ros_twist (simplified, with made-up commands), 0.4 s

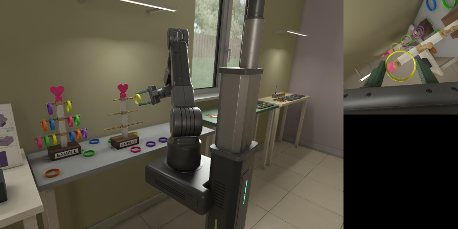R 541 -162 271, 44 87 -22, -47 2 -88, 60. Base. Camera -419 636 522, 63 -73 -27, -75 -66 3

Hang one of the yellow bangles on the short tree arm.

twist: {linear: {x: 0.006, y: 0.013, z: 0.006}, angular: {x: 0.11, y: 0.05, z: -0.04}}
gripper: {position: 0.055}
cmd_vel: {linear: {x: 0.000, y: 0.000}, angular: {z: 0.000}}
